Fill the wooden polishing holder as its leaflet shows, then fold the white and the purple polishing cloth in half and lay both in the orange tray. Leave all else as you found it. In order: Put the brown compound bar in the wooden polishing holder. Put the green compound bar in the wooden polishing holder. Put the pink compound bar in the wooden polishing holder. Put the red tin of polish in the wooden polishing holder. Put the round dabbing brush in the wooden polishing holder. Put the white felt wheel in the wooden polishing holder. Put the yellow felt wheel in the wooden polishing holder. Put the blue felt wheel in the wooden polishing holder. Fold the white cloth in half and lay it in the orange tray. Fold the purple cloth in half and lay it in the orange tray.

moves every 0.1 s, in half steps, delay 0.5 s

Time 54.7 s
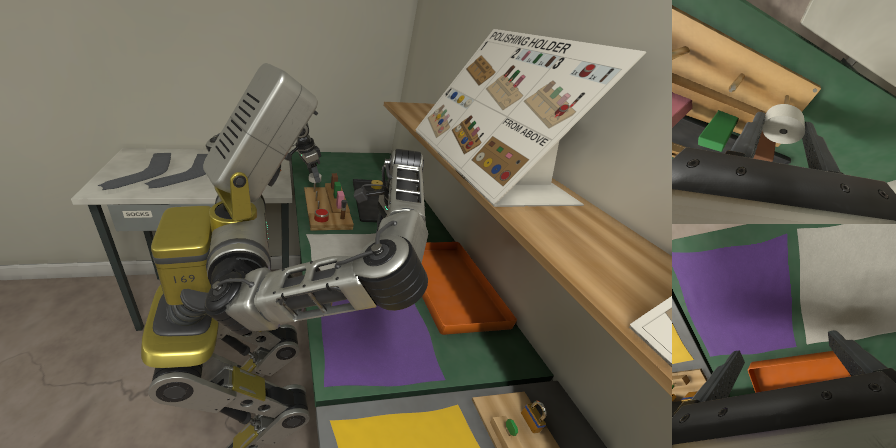C534 R541623408500600500478500598110e526579339 L491649552529595512460500592049e407617531

L500530500
L500530500
L500530500
L500528500
L500518500
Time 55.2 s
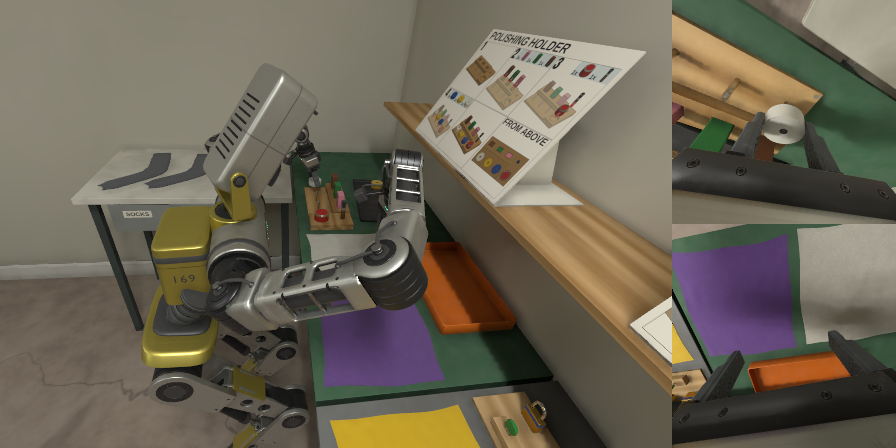C534 R541623408500600500478500598110e526579339 L491654552528595512459500591049e406616531

hold
hold
L500502500500500500510
hold
hold
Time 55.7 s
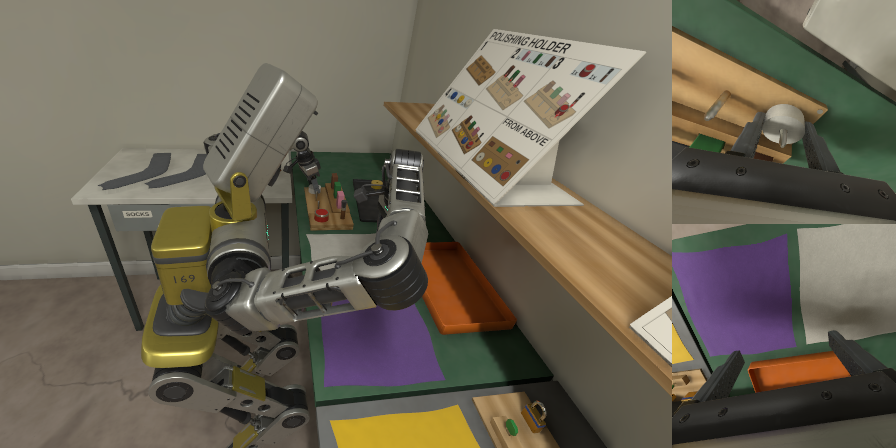C534 R541623409500600500478500598110e526579339 L491662552528595512460500591049e405616530

hold
L500488500
L500470500
L503446499
L508424502
L522418506
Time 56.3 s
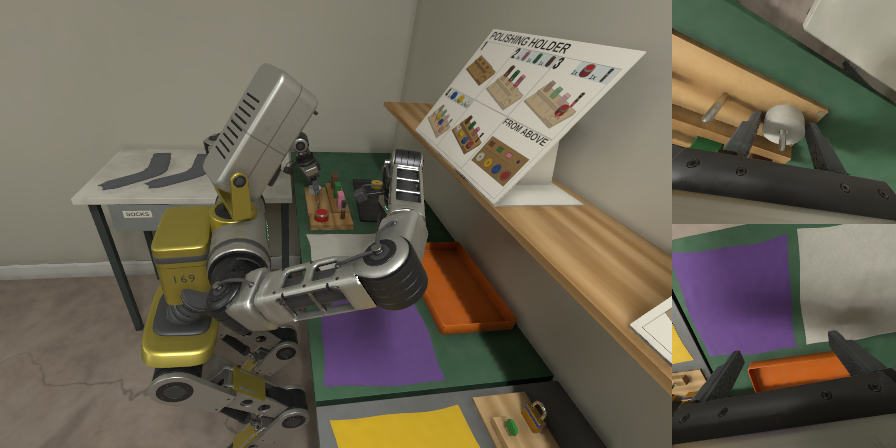C534 R541623409500600500478500598110e526579339 L491662552528595512460500591059e405616530

L544424512
L555444517501490498503
L555472517504476498500
L559496519504468498500
L570510523505466496500
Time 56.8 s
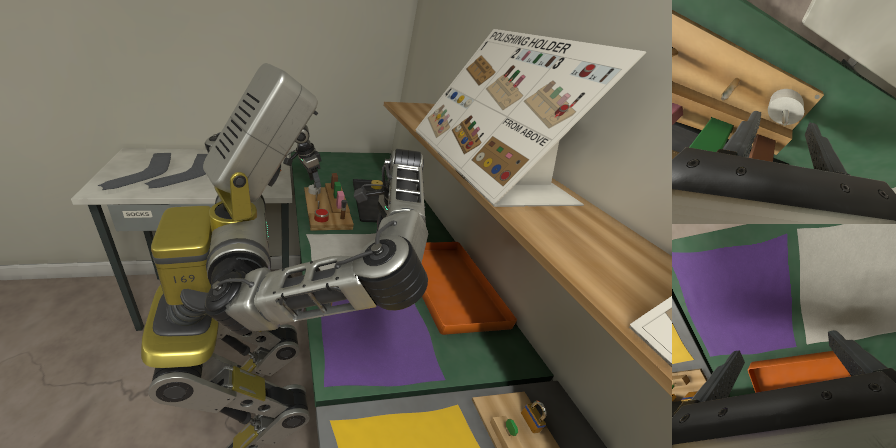C534 R541623408500600500478500598110e526579339 L492651552529595512459500591059e407616531

L580520527505468496504
L589526527505468496500
Re500500500 L592530529505468496500e588502501
L592530529505468496500
L590528528505468496504
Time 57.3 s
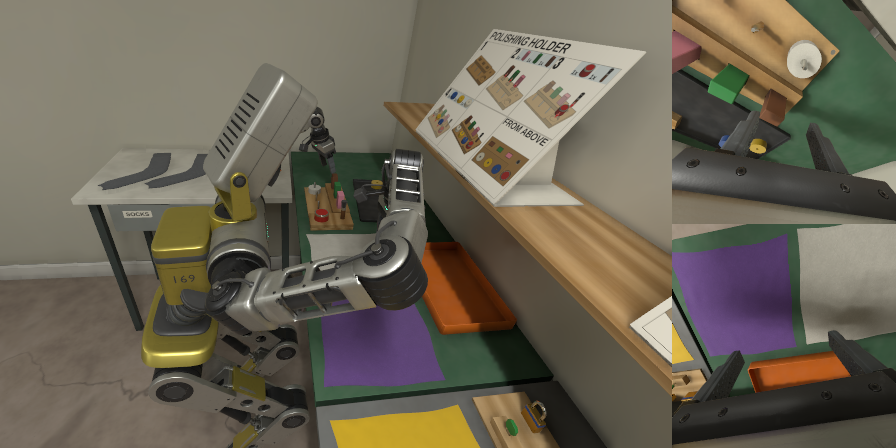C534 R541623408500600500478500598110e526579339 L505639557528594518446500584062e425616537

L590530528505468496500
L589528527505470496500
L584528527505472496500
L570524523505476496500
L551516516504482498500
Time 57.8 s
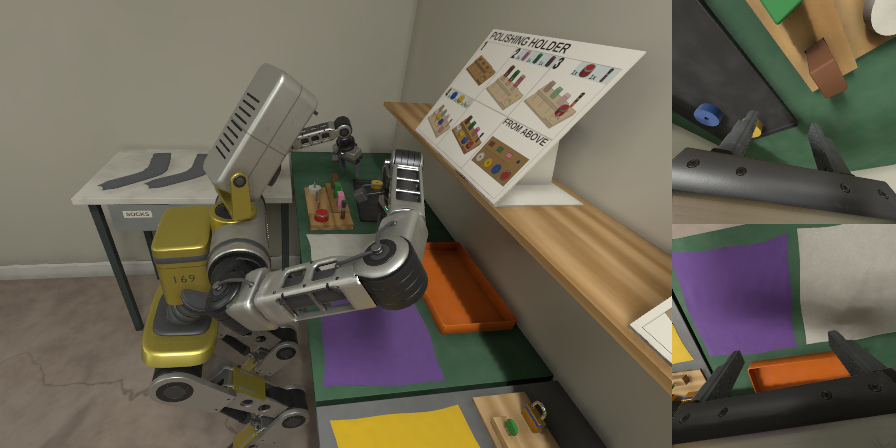C534 R541623409500600500478500598110e526579339 L529646565523593529423499564066e448617539

L529506510504490498503
L511502504
hold
hold
hold
